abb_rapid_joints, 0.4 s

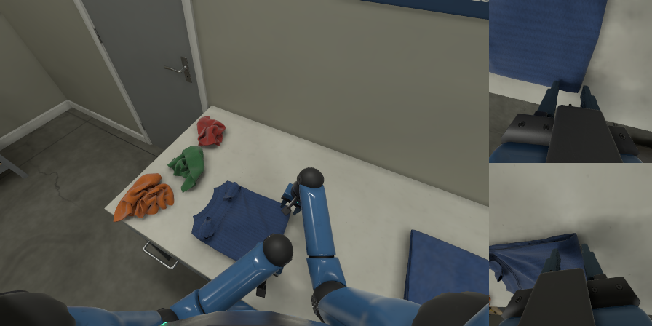R joints -2 6 101 7 -103 34, 487 -177 882, 7 11 -99, -49 -86 -14, 44. L joints -58 0 108 -7 -112 26, 281 -58 881, 7 11 -99, -49 -86 -13, 44. Torso joints 735. Base. Head 0 52. Camera 105 -1 1654, 62 0 -79, 0 -100 0
T_ROB_R: MoveAbsJ [-2.1,6.4,101.1,6.5,-103.0,33.7], vmax, fine, tool0;
T_ROB_R: g_MoveTo 43.6;
T_ROB_L: MoveAbsJ [-58.1,0.2,108.2,-7.4,-111.6,25.8], vmax, fine, tool0;
T_ROB_L: g_MoveTo 43.8;
Set_torso [735.4];
Set_base [0.0,0.0,0.0];
Set_head [-0.1,52.0];

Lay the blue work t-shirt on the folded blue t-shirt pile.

T_ROB_R: MoveAbsJ [-1.0,6.0,100.8,6.9,-102.6,32.7], vmax, fine, tool0;
T_ROB_L: MoveAbsJ [-59.1,0.9,106.7,-7.4,-111.5,27.0], vmax, fine, tool0;
Set_base [0.0,-0.1,0.0];
